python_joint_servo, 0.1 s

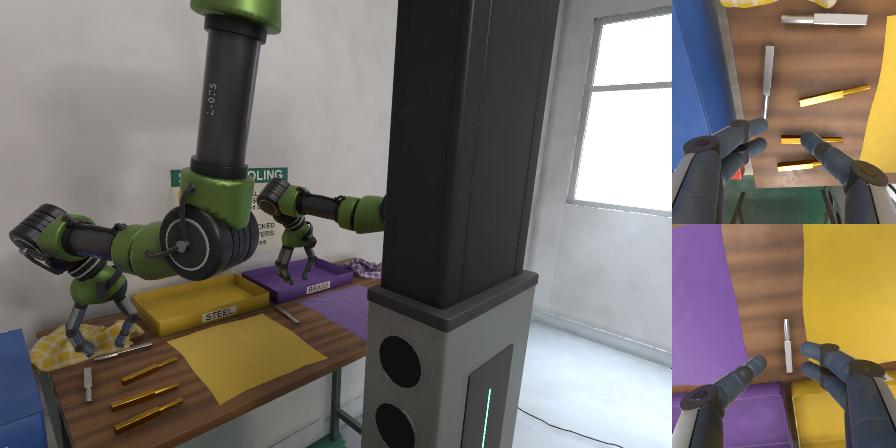R joints -20 1 94 -38 -108 -74, 446 -153 975, 1 0 -100, 6 100 0, 34, tips 0 -26 146, 12 25 147, -12 25 147. L joints 26 2 89 35 -112 62, 423 323 949, 0 0 -100, -15 -99 0, 33, tips 0 26 145, 12 -25 146, -12 -25 146. Torso joints 839. Base. Camera -379 484 1344, 71 -67 -21, -68 -73 4
right.servo_j([-0.356, 0.023, 1.636, -0.668, -1.892, -1.295])
right.gripper.move(0.034)
right.move_thumb(0.000, -0.026, 0.146)
right.move_index(0.012, 0.025, 0.147)
right.move_middle(-0.012, 0.025, 0.147)
left.servo_j([0.452, 0.029, 1.554, 0.604, -1.953, 1.087])
left.gripper.move(0.033)
left.move_thumb(0.000, 0.026, 0.145)
left.move_index(0.012, -0.025, 0.146)
left.move_middle(-0.012, -0.025, 0.146)
torso.move(0.839)
base.move(0.000, 0.000, 0.000)

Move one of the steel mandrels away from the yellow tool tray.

right.servo_j([-0.360, -0.021, 1.683, -0.670, -1.893, -1.302])
right.gripper.move(0.035)
right.move_thumb(0.000, -0.027, 0.146)
left.servo_j([0.452, 0.027, 1.556, 0.604, -1.953, 1.087])
left.move_index(0.012, -0.025, 0.147)
left.move_middle(-0.012, -0.025, 0.147)
base.move(0.010, 0.004, -0.005)
